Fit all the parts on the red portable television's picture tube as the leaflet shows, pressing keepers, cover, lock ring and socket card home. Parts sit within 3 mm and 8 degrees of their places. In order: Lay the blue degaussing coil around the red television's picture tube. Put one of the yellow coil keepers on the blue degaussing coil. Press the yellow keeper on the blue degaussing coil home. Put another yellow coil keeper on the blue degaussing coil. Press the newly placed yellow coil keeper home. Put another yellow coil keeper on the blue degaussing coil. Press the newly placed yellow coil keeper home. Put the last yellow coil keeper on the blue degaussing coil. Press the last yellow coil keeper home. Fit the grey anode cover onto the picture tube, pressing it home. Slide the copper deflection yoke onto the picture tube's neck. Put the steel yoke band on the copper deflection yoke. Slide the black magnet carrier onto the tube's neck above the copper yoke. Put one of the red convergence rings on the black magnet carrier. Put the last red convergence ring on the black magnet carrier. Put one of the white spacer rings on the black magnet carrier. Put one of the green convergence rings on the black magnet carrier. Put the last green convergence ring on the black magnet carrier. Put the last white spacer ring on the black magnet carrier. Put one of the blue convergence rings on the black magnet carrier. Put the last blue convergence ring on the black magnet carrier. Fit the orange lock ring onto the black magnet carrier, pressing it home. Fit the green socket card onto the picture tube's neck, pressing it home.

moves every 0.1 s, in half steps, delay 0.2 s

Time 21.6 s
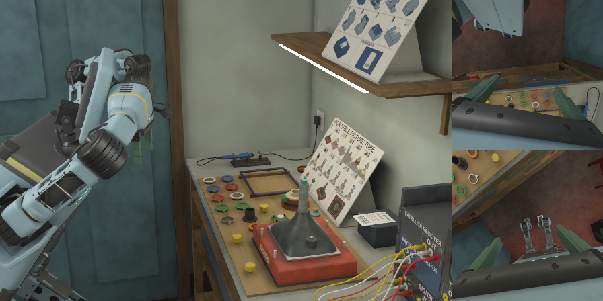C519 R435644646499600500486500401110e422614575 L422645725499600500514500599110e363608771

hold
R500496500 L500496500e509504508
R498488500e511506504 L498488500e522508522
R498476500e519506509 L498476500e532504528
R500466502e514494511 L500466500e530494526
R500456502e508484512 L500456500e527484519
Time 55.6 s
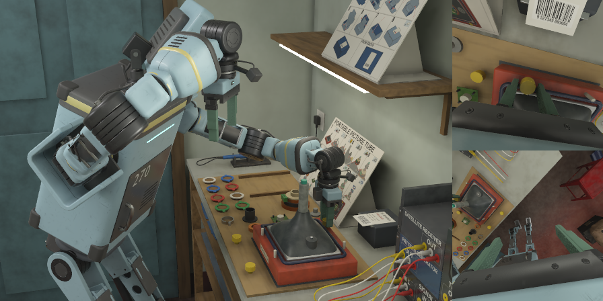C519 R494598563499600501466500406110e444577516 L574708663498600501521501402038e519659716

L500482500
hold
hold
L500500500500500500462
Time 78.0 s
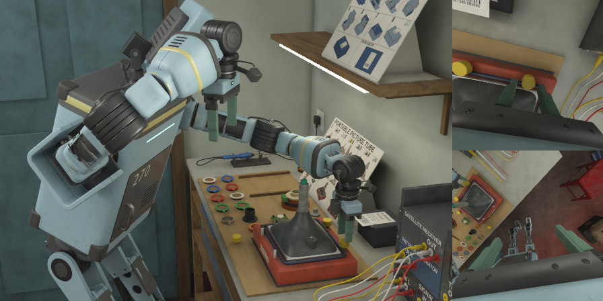C519 R494598563499600501466500406110e443577516 L582702631499600501521501402042e528641685

L469490590
L466498593
L468504594500502502500
L468506594
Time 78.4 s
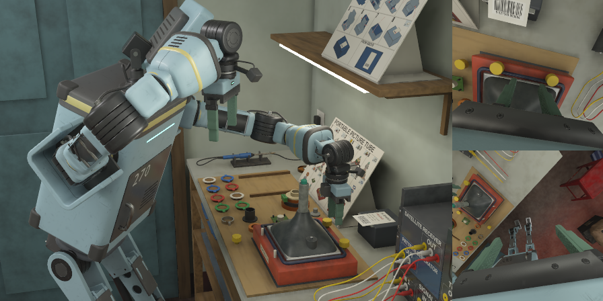C519 R495598563499600501466500406110e443577516 L577696647500600501521501402045e528641706

L468510594
L470514594
L470520592
L471526586
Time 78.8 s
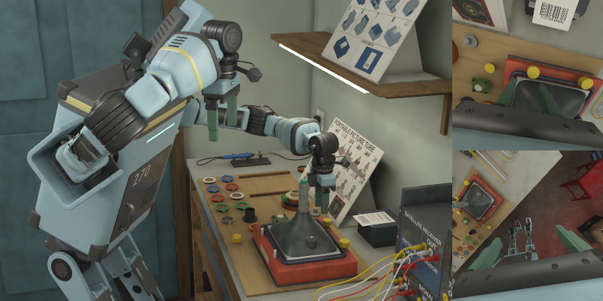C519 R495598563499600501466500406110e443577516 L569697668499600501520501402045e522641728

L476536571
L482542553
L490540531
L495532513
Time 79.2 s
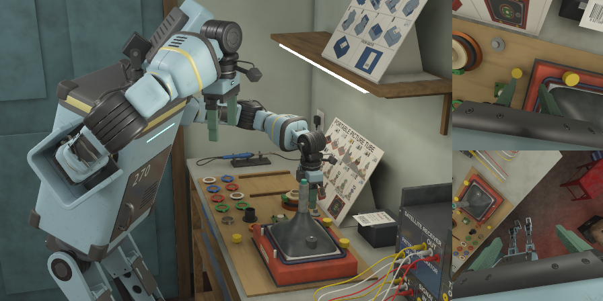C519 R494598563499600501466500406110e443577516 L563703686499600501520501402045e513641744

L499518504
hold
L500500500
hold
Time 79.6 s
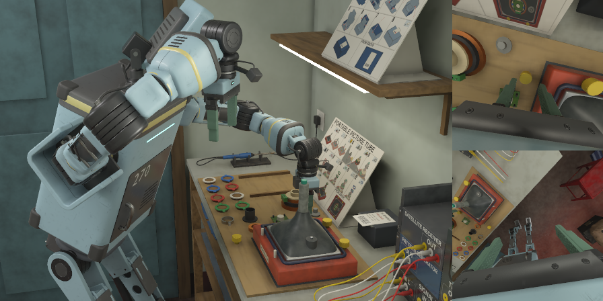C519 R495598563499600501466500406110e443577516 L562710691499600501520501402045e511642746

L500502500
L498512502
L497524506502500500500
L497534506
L497538504500498500500
L498534502
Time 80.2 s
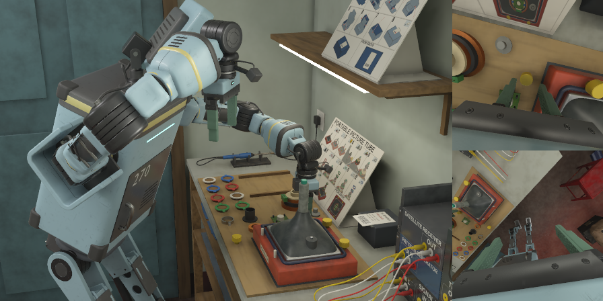C519 R494598563499600500466500406110e443577516 L561713691499600501520502402045e511643746

L498526502
L500514500
hold
hold
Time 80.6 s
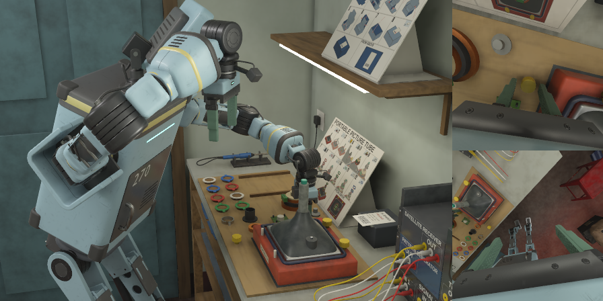C519 R495598563499600500466500406110e443577516 L561720692499600501521502402045e510646745

L500500500500500498460
L500500500500500500460
L500500500500500500463
L500500500
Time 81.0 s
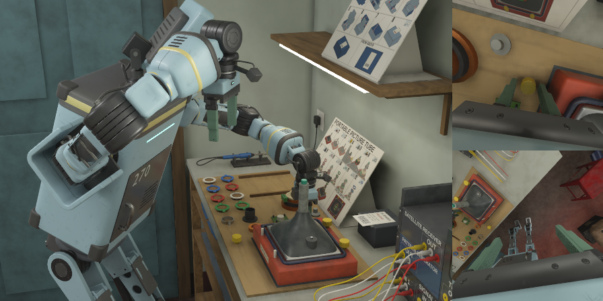C519 R494598563499600500466500406110e443577516 L561721692499600502521502402030e510646745

hold
hold
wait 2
L498484500
L493466497
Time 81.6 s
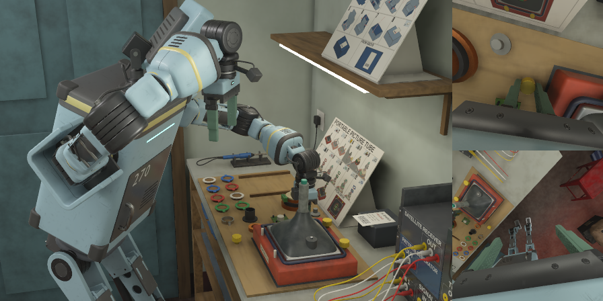C519 R494598563499600501466500406110e443577516 L561721692499600501521502402029e510646745

L476448487
L458436476
L441436466
L429442456
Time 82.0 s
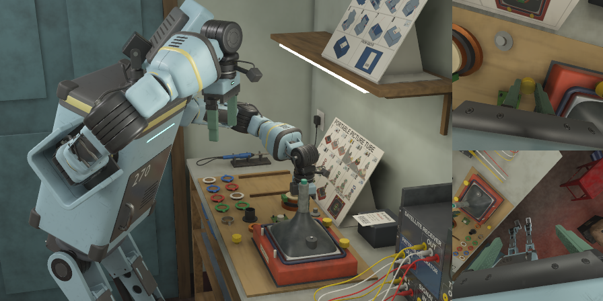C519 R495598563499600500466500406110e443577516 L558714691500600501521501402029e510644747

L427446445e509486494
L430450438
L432454430
L437458425
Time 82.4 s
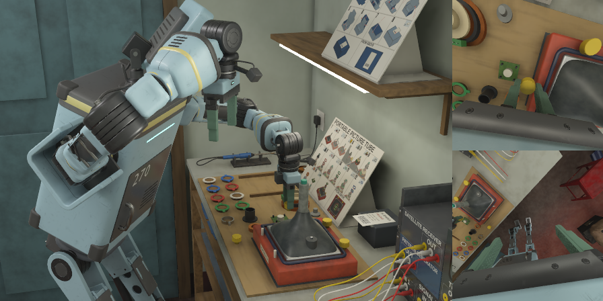C519 R494598563499600500466500406110e443577516 L544701681500600502521502402029e510640749

L446460418
L453462414
L463466407
L472472403502502502500e543504402
